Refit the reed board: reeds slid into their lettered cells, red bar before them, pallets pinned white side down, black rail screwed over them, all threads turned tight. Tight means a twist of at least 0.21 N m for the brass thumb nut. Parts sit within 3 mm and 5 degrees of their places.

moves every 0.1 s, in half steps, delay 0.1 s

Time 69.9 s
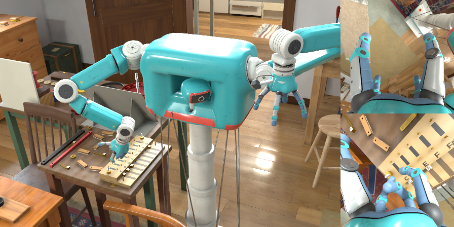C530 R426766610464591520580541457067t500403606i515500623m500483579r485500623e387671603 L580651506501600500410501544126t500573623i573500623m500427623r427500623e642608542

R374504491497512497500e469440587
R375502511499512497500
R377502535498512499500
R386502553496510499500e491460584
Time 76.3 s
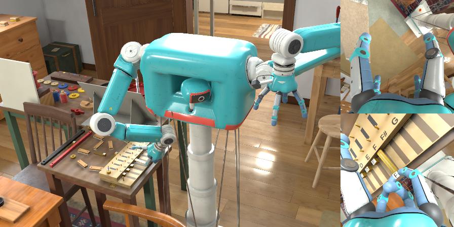C530 R462780618454586522577551462067t500403606i511500623m500483579r488500623e422708590 L580651507501600500410501544126t500573623i573500623m500427623r427500623e642608542

R496516501490498480500
R492510504494498487500
R487504506
R480502510
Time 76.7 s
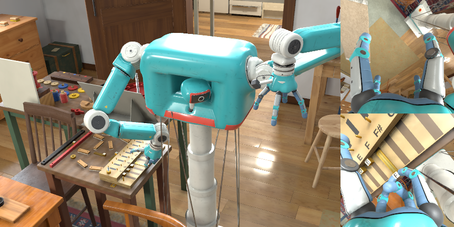C530 R461783618465592517583539460067t500403606i511500623m500483579r488500623e416705593 L580651507501600500410501544126t500573623i573500623m500427623r427500623e642608542

R471502515
R462502518
R456502523e460482528
R461502520e459486538
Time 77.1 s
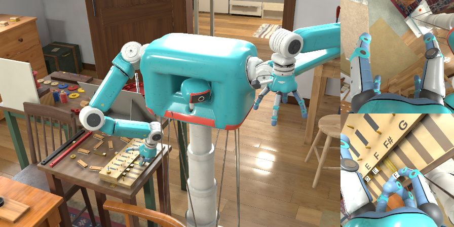C530 R454782622465592517583539460067t500403606i511500623m500483579r488500623e411703595 L580651507501600500410501544126t500573623i573500623m500427623r427500623e642608542

R466502518e467488533
R474502512e474490525
R481500510e480492520
Re487494512
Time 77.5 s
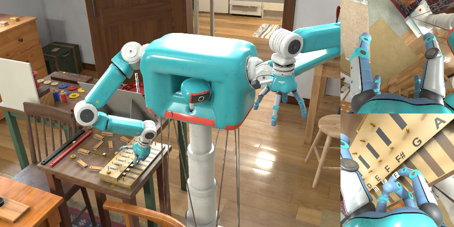C530 R447782625465592517583539460067t500403606i511500623m500483579r488500623e404701602 L580651507501600500410501544126t500573623i573500623m500427623r427500623e642608542

hold
hold
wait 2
Ri501500499r498500500
Ri507500500r496500500
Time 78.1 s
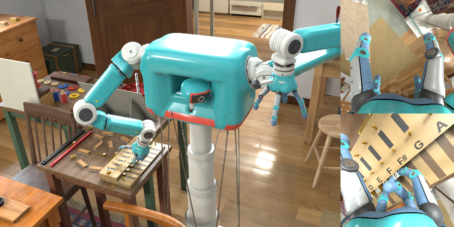C530 R447782625465592517583539460067t500403606i511500623m500483579r488500623e403700604 L580651507501600500410501544126t500573623i573500623m500427623r427500623e642608542

Ri508500500r496500500
Ri508500499r497500499
Ri502500500r499500500
Ri498500500r501500500
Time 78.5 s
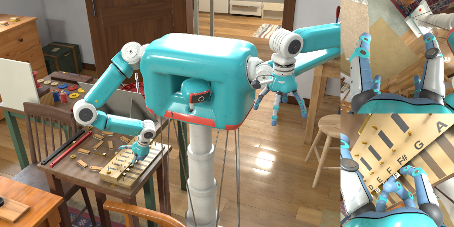C530 R447782625465592517583539460067t500403606i517500623m500483579r485500623e403700604 L580651507501600500410501544126t500573623i573500623m500427623r427500623e642608542

Ri496500501
Rr502500500
Rr501500500
hold
